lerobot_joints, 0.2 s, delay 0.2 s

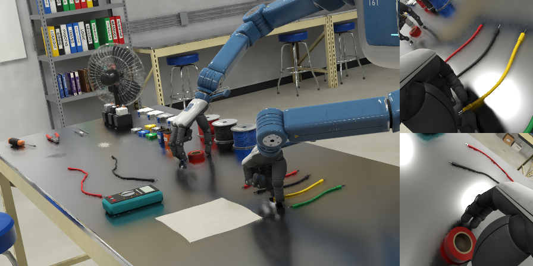R joints 34 75 -61 105 -135 36 -133, 665 -491 921, 1 7 -100, 100 0 1, 85, tips 21 13 177, 34 119 178, 9 120 177, -14 57 94, -30 56 84. L joints 51 26 -60 72 90 -78 -77, 715 72 898, 0 -1 -100, 36 93 -1, 9, tips 25 -45 155, 25 -89 156, 9 -62 105, -14 -57 94, -30 -56 85. Torso joints 545. Camera 1664 1466 1547, -45 -86 -25, -86 49 -13
{"right_j1.pos": 34.5, "right_j2.pos": 75.2, "right_j3.pos": -60.9, "right_j4.pos": 104.9, "right_j5.pos": -134.6, "right_j6.pos": 36.4, "right_j7.pos": -133.3, "right_grip.pos": 62, "right_thumb_x.pos": 21.4, "right_thumb_y.pos": 13.2, "right_thumb_z.pos": 176.7, "right_index_x.pos": 33.6, "right_index_y.pos": 119.2, "right_index_z.pos": 177.9, "right_middle_x.pos": 9.3, "right_middle_y.pos": 119.8, "right_middle_z.pos": 177.4, "right_ring_x.pos": -14.1, "right_ring_y.pos": 57.2, "right_ring_z.pos": 94.0, "right_little_x.pos": -30.4, "right_little_y.pos": 55.7, "right_little_z.pos": 84.4, "left_j1.pos": 50.8, "left_j2.pos": 25.5, "left_j3.pos": -60.5, "left_j4.pos": 72.5, "left_j5.pos": 90.2, "left_j6.pos": -77.8, "left_j7.pos": -77.3, "left_grip.pos": 7, "left_thumb_x.pos": 24.5, "left_thumb_y.pos": -44.6, "left_thumb_z.pos": 154.6, "left_index_x.pos": 24.8, "left_index_y.pos": -88.8, "left_index_z.pos": 156.4, "left_middle_x.pos": 9.0, "left_middle_y.pos": -61.7, "left_middle_z.pos": 105.3, "left_ring_x.pos": -14.0, "left_ring_y.pos": -56.8, "left_ring_z.pos": 93.7, "left_little_x.pos": -29.9, "left_little_y.pos": -55.6, "left_little_z.pos": 84.7, "t1.pos": 544.5}

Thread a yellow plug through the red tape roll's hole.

{"right_j1.pos": 34.5, "right_j2.pos": 75.1, "right_j3.pos": -61.0, "right_j4.pos": 104.7, "right_j5.pos": -134.3, "right_j6.pos": 36.4, "right_j7.pos": -133.6, "right_grip.pos": 52, "right_thumb_x.pos": 21.4, "right_thumb_y.pos": 19.3, "right_thumb_z.pos": 176.7, "right_index_x.pos": 33.6, "right_index_y.pos": 110.3, "right_index_z.pos": 177.9, "right_middle_x.pos": 9.3, "right_middle_y.pos": 112.4, "right_middle_z.pos": 178.3, "right_ring_x.pos": -14.1, "right_ring_y.pos": 57.4, "right_ring_z.pos": 94.3, "right_little_x.pos": -30.1, "right_little_y.pos": 55.8, "right_little_z.pos": 84.3, "left_j1.pos": 50.7, "left_j2.pos": 25.5, "left_j3.pos": -60.6, "left_j4.pos": 72.5, "left_j5.pos": 90.0, "left_j6.pos": -77.6, "left_j7.pos": -77.3, "left_grip.pos": 1, "left_thumb_x.pos": 24.6, "left_thumb_y.pos": -50.4, "left_thumb_z.pos": 154.6, "left_index_x.pos": 25.6, "left_index_y.pos": -81.7, "left_index_z.pos": 157.0, "left_middle_x.pos": 8.9, "left_middle_y.pos": -61.5, "left_middle_z.pos": 106.0, "left_ring_x.pos": -14.1, "left_ring_y.pos": -56.8, "left_ring_z.pos": 93.7, "left_little_x.pos": -29.5, "left_little_y.pos": -55.6, "left_little_z.pos": 84.8, "t1.pos": 544.2}
